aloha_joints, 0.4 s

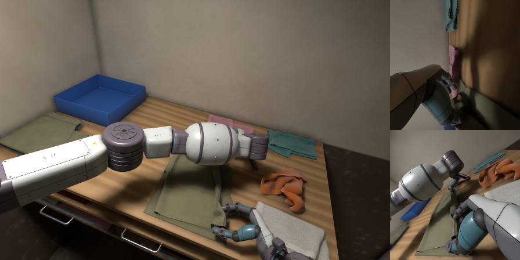R joints 55 79 -36 117 134 -29 15, 616 -238 44, -16 91 -37, 99 14 -9, 60, tips 21 18 154, 30 98 155, 5 99 155. L joints 117 -11 -95 39 27 -96 31, 964 -56 44, -2 84 -54, -100 -2 0, 60, tips 21 -17 153, 30 -98 154, 6 -98 154. Torso joints 366. Base. Camera 188 -336 683, 72 38 -58, 52 -85 9
[2.048, -0.194, -1.652, 0.685, 0.470, -1.677, 0.535, 0.51, 0.021, -0.017, 0.153, 0.030, -0.098, 0.154, 0.006, -0.098, 0.154, 0.957, 1.383, -0.631, 2.049, 2.347, -0.513, 0.254, 0.51, 0.021, 0.018, 0.154, 0.030, 0.098, 0.155, 0.005, 0.099, 0.155, 0.366, 0.000, 0.000, 0.000]

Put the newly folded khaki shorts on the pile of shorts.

[2.049, -0.203, -1.641, 0.671, 0.474, -1.670, 0.537, 0.51, 0.022, -0.017, 0.153, 0.030, -0.098, 0.154, 0.006, -0.098, 0.154, 0.954, 1.392, -0.623, 2.039, 2.357, -0.527, 0.245, 0.51, 0.021, 0.018, 0.154, 0.030, 0.098, 0.155, 0.005, 0.099, 0.155, 0.366, 0.000, 0.000, 0.000]
